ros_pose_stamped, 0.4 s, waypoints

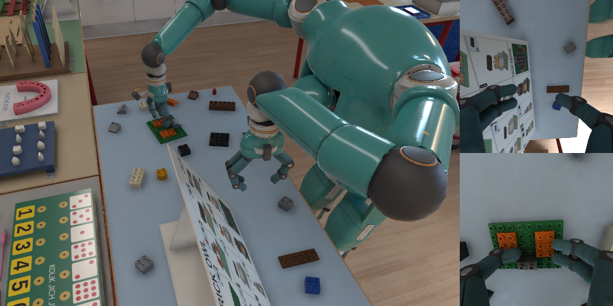R 480 -364 29, -1 3 -100, 20 -98 -3, 43, tips 0 -31 130, 12 30 131, -12 30 131. L 352 161 202, 0 0 -100, -99 13 0, 56, tips 0 37 134, 12 -36 136, -12 -36 136. Base. Camera 618 707 804, -26 -71 -65, -95 32 3
right_pose: {position: {x: 0.4799, y: -0.3641, z: 0.0288}, orientation: {x: -0.995, y: -0.102, z: 0.002, w: 0.017}}
right_gripper: {position: 0.0432}
right_thumb: {thumb_x: 0.0000, thumb_y: -0.0307, thumb_z: 0.1295}
right_index: {index_x: 0.0115, index_y: 0.0296, index_z: 0.1305}
right_middle: {middle_x: -0.0115, middle_y: 0.0296, middle_z: 0.1305}
left_pose: {position: {x: 0.3521, y: 0.1614, z: 0.2020}, orientation: {x: 0.661, y: -0.750, z: 0.001, w: 0.001}}
left_gripper: {position: 0.0561}
left_thumb: {thumb_x: 0.0000, thumb_y: 0.0372, thumb_z: 0.1345}
left_index: {index_x: 0.0115, index_y: -0.0360, index_z: 0.1358}
left_middle: {middle_x: -0.0115, middle_y: -0.0360, middle_z: 0.1358}
base: {forward: 0.0000, left: 0.0000, turn_left: 0.000}

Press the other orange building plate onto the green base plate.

right_pose: {position: {x: 0.4758, y: -0.3462, z: 0.0195}, orientation: {x: -0.994, y: -0.102, z: 0.003, w: 0.045}}
right_gripper: {position: 0.0434}
right_thumb: {thumb_x: 0.0000, thumb_y: -0.0306, thumb_z: 0.1295}
right_index: {index_x: 0.0115, index_y: 0.0297, index_z: 0.1304}
right_middle: {middle_x: -0.0115, middle_y: 0.0297, middle_z: 0.1304}
left_pose: {position: {x: 0.3522, y: 0.1615, z: 0.2017}, orientation: {x: 0.661, y: -0.750, z: 0.001, w: 0.002}}
left_gripper: {position: 0.0564}
left_thumb: {thumb_x: 0.0000, thumb_y: 0.0372, thumb_z: 0.1342}
left_index: {index_x: 0.0115, index_y: -0.0358, index_z: 0.1363}
left_middle: {middle_x: -0.0115, middle_y: -0.0358, middle_z: 0.1363}
